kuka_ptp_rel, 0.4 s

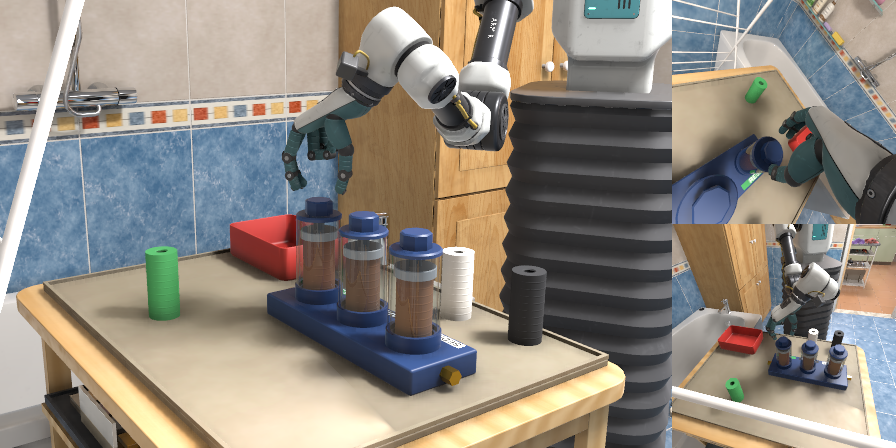R joints 33 1 80 -40 -111 79, 499 -341 1015, 0 0 -100, -9 -100 0, 52, tips 15 14 124, 24 80 126, 6 80 125, -10 40 66, -21 39 60. Torso joints 447. Base. Camera 1510 112 1244, -89 -38 -25, -39 92 0

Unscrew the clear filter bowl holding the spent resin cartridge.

PTP_REL {A1 0.97, A2 -0.03, A3 -5.94, A4 0.76, A5 -0.63, A6 8.94}
GRIP(39.6)
SET_thumb({thumb_x 0.0, thumb_y 6.6, thumb_z 0.0})
SET_index({index_x -0.1, index_y -7.4, index_z 0.0})
SET_middle({middle_x 0.0, middle_y -6.0, middle_z 0.0})
